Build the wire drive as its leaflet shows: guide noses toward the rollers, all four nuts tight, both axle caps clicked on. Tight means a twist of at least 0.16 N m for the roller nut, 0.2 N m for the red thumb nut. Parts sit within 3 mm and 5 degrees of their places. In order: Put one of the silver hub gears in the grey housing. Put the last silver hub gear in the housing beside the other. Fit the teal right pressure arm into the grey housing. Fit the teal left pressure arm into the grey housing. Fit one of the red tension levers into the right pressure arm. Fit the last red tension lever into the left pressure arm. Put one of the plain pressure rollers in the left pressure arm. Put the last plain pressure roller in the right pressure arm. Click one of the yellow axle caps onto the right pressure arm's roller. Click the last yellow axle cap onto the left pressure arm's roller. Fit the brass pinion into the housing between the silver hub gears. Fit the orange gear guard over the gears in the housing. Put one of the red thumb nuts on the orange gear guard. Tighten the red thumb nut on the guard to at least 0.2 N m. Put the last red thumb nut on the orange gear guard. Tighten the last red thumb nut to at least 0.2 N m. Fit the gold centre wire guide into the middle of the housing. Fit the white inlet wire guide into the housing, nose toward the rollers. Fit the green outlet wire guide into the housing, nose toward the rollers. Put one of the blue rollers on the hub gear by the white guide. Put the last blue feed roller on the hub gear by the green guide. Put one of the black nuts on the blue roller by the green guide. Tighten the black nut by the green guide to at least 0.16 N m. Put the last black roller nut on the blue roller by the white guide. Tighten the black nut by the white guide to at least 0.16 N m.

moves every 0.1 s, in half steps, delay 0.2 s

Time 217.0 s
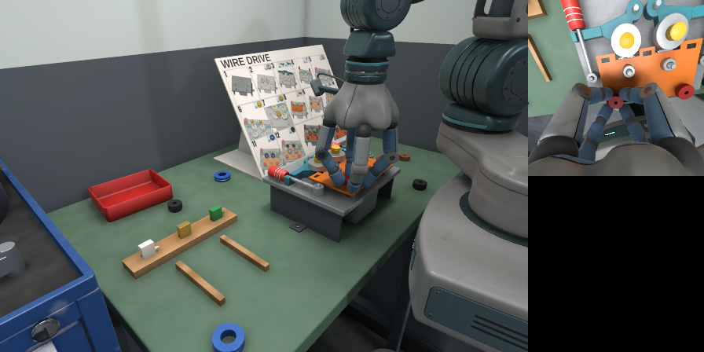C527 R538565374500600500598500482022t500480658i520500657m500521657r479500657e596460390

R500498500500620500500t500527483i462500472m500461471r539500471
R500498500500620500500
R500498500500620500500
R500498500500620500500
R500498500500620500500
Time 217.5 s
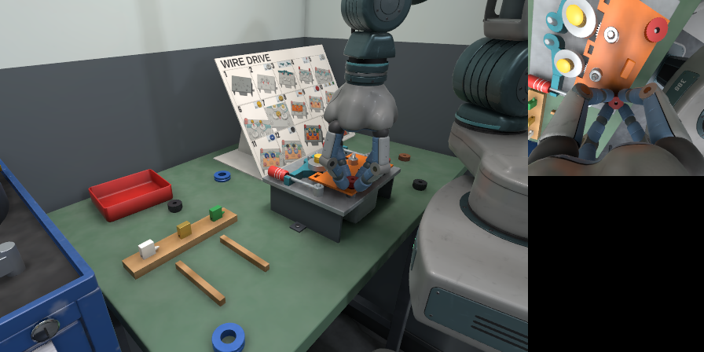C527 R538565374500600500537500407018t500482656i518500656m500519656r481500657e597460388

R500498500500620500500e505502488
R500498500500620500500
R500498500500620500500
R498498501500620500500
R498496501500622500500e501498502
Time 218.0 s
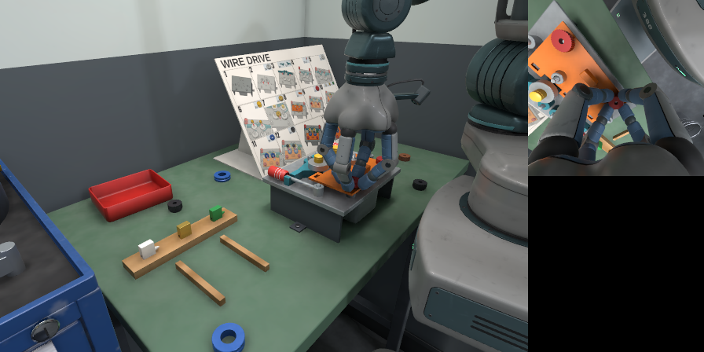C527 R538565374500600500436500424018t500482656i518500656m500519656r481500657e597460386

R498496501498622501500
R498498501498620501500
R498496501500620500500e500500503
R498496501500620500500
R498498501500620500500e501498504
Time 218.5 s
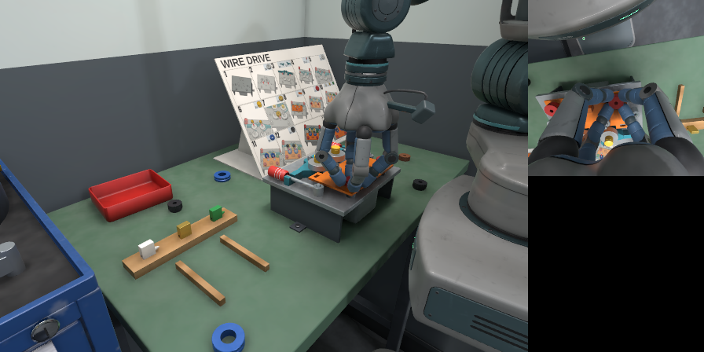C527 R538565374500600500402500521018t500482656i519500656m500519656r481500657e598461385

R498496501500622500500
R498496501500620500500
R500496503500622500500e504500502
R500496503501622502500
R500498503500622500500
